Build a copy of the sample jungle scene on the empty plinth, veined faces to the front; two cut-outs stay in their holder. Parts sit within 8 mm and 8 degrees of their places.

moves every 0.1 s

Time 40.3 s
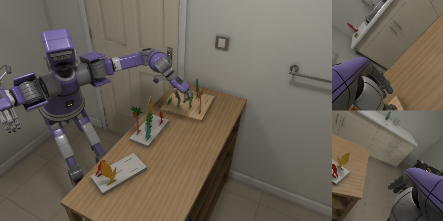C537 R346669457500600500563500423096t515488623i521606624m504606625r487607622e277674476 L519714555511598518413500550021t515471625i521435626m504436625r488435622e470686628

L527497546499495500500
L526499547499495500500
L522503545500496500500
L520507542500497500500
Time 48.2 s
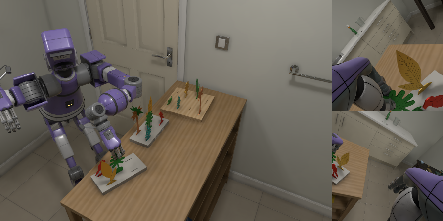C537 R346669457500600500563500423096t515488623i521606624m504606625r487607622e277674476 L441725460517598504445506583000t515462624i521448626m504448625r487449621e456687545

L500502500
hold
hold
hold
L500501500
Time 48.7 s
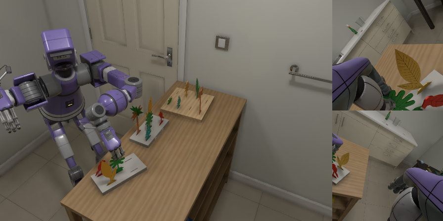C537 R346669457500600500563500423096t515488623i521606624m504606625r487607622e277674476 L441726460517598504445506583000t515462624i521448626m504448625r487449621e456688545

L500503500
L500505500
L500505501t499495499i500503499r500499500e501499501
L499505501
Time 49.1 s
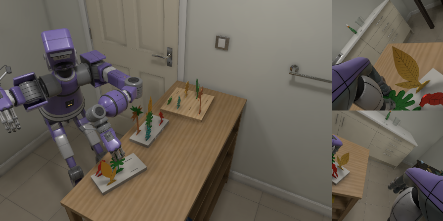C537 R346669457500600500563500423096t515488623i521606624m504606625r487607622e277674476 L441728460517598504445506583000t515462625i521448626m504448625r487448622e456688545

L499505500
L500504500
hold
hold
hold
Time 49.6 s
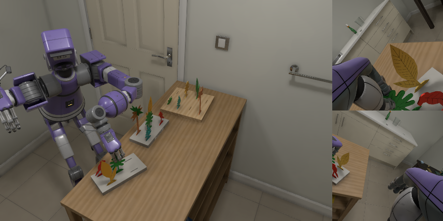C537 R346669457500600500563500423096t515488623i521606624m504606625r487607622e277674476 L441729460517598504445506583000t514462625i521448626m504448625r487448622e456689545

L500501500e500495500
Le500483501
Le499473502
Le498472502
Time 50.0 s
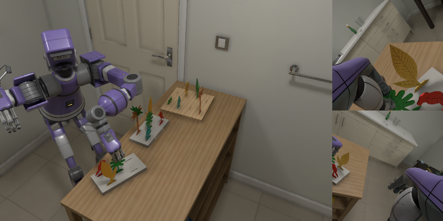C537 R346669457500600500563500423096t515488623i521606624m504606625r487607622e277674476 L441729460518598504445507583000t514462625i521448626m504448625r487448622e456682545

Le496474502
Le495475502
L500500500
hold
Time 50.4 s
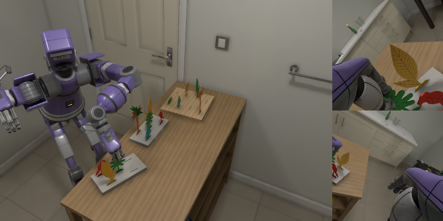C537 R345670457500600500563500423096t515488623i521606624m504606625r487607622e277674476 L441729460517598504444506583000t514461625i521448626m504448625r487448622e454672546

Lt501496499
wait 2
L500500500t500497499i500502499
L500499500t500499500i500501500
Lt500501500i500499500m500499500r500499500
L500498500t500501500i500499500m500498500r500498500
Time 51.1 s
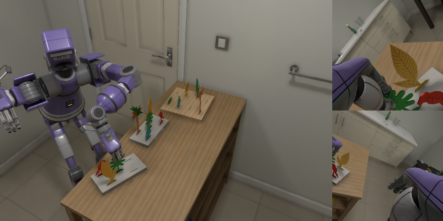C537 R346669457500600500563500423096t515488623i521606624m504606625r487607622e277674476 L441729460517598504444506583000t515462625i521447626m504447625r487448622e454672546

L501492501t500502500i500498500m500497500r500497500
L502484502t500503500i500497500m500497500r500497500
L504473507500499500500t500506500i500492500m500494500r500493500e502483509
L508467514500498500500t500508500i500489500m500491500r500491500e504478514
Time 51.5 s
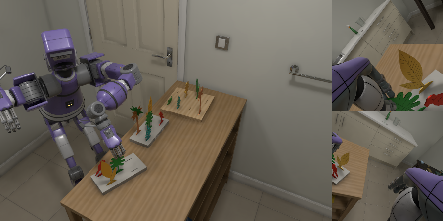C537 R346669457500600500563500423096t515488623i521606624m504606625r487607622e277674476 L442722461517598504444507583008t515466625i521443626m504443625r487443621e455668548

L515473524500497500500t500505499i500492499r500492500
L522483532501496500500
L528492538501495500500
L529499541501494500500
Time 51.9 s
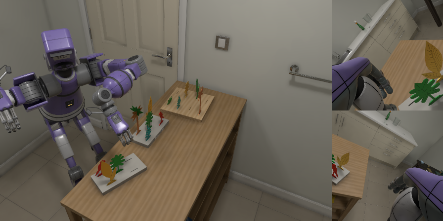C537 R346669457500600500563500423096t515488623i521606624m504606625r487607622e277674476 L451713475517598505439506579020t515471624i521435625m504436625r487435622e462664560

L531501543501494500500e520500540
L532501541502495501500i500501500e517500541
L533501541502494501500e515502541
L532501540501494500500e512504540
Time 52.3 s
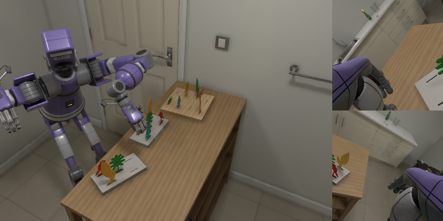C537 R346669457500600500563500423096t515488623i521606624m504606625r487607622e277674476 L465714493516598508433505574020t515471624i521436625m504436625r487435622e470665578

L532500540501494500500e510505541
L534501541502494500500
L533501540501495500500
L533502540501495500500
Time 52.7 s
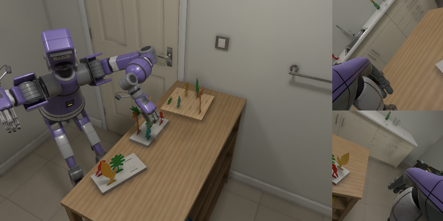C537 R346669457500600500563500423096t515488623i521606624m504606625r487607622e277674476 L479714511515598510427504568020t515471624i521436625m504436625r487435622e474668597

L533502541501494500500
L532502541501494500500e498510538
L531503543501494501500e495509539
L530503542501494501500
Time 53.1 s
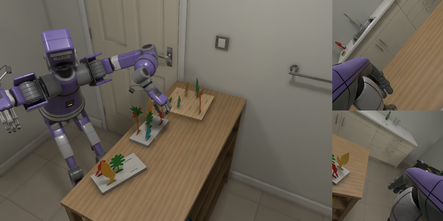C537 R346670457500600500563500423096t515488623i521606624m504606625r487607622e277674476 L493715530513598512421503561020t515471624i521436625m504436625r487435622e473674615

L529503543501494500500
L527504544501495500500
L525504546501495500500
L523503546501494500500
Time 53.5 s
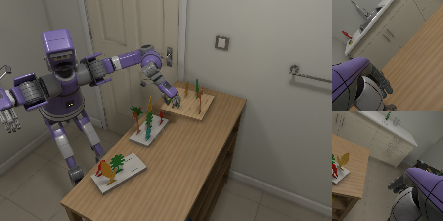C537 R346669457500600500563500423096t515488623i521606624m504606625r487607622e277674476 L505717550512598514416502555020t515471624i521436625m504436625r487435622e469682630

L521503547501494500500
L518503548502494500500
L516503550502494500500
L514504549501495501500
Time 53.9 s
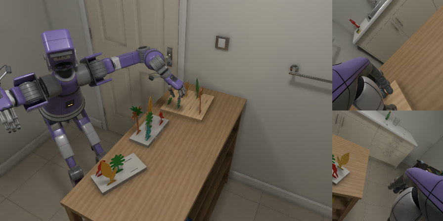C537 R346669457500600500563500423096t515488623i521606624m504606625r487607622e277674476 L513718571510598517412501547020t515471624i521436625m504436625r487435622e462690643

L512507545500495501500
L509509538501496500500
L506510525501497500500
L503510512
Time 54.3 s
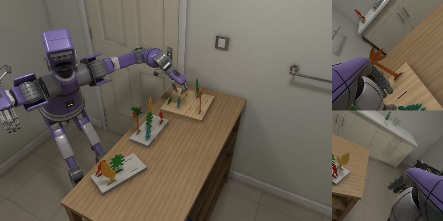C537 R346669457500600500563500423096t515488623i521606624m504606625r487607622e277674476 L517722588508598518409500541020t515471624i521436625m504436625r487435622e455695652

L501506505
L500502501
hold
hold
